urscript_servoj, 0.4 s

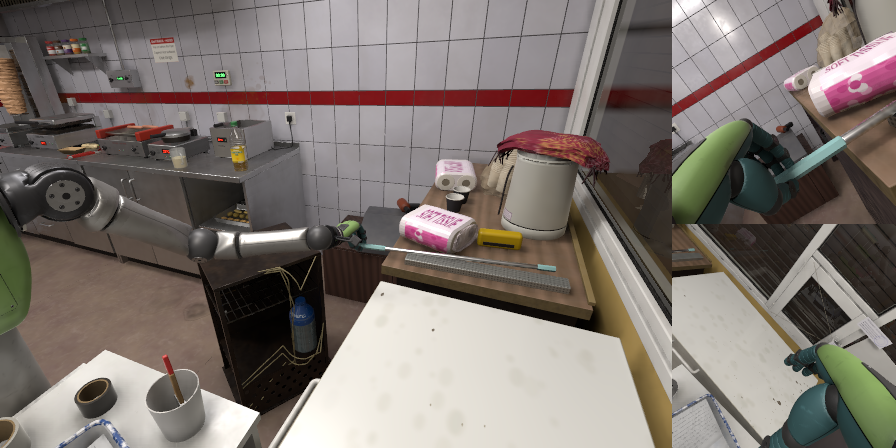R joints 129 18 -69 76 98 -99 39, 462 0 1470, 0 0 -100, 88 47 0, 96, tips 15 -12 123, 21 106 124, 4 106 125, -13 107 122, -28 104 102. L joints 1 45 31 65 -26 -57 81, 332 889 887, 8 53 -85, 16 -84 -51, 10, tips 16 -33 124, 21 -59 125, 4 -57 125, -12 -54 122, -27 -55 109. Camera 891 57 1459, -56 70 -44, 80 60 -4
servoj([2.2549, 0.3068, -1.1964, 1.3294, 1.7127, -1.7335, 0.6806]) # right
rq_move(0) # right
set_thumb([0.015, -0.012, 0.123]) # right
set_index([0.021, 0.106, 0.124]) # right
set_middle([0.004, 0.106, 0.125]) # right
set_ring([-0.013, 0.107, 0.122]) # right
set_little([-0.028, 0.104, 0.102]) # right
servoj([0.0136, 0.7820, 0.5437, 1.1308, -0.4484, -0.9908, 1.4186]) # left
rq_move(229) # left
set_thumb([0.016, -0.033, 0.124]) # left
set_index([0.021, -0.059, 0.125]) # left
set_middle([0.004, -0.057, 0.125]) # left
set_ring([-0.012, -0.054, 0.122]) # left
set_little([-0.027, -0.055, 0.109]) # left

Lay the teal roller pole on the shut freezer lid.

servoj([0.0233, 0.7940, 0.5436, 1.0968, -0.4465, -0.9666, 1.4197]) # left
rq_move(255) # left
set_thumb([0.013, -0.047, 0.120]) # left
set_index([0.021, -0.051, 0.122]) # left
set_middle([0.004, -0.052, 0.123]) # left
set_ring([-0.012, -0.053, 0.121]) # left
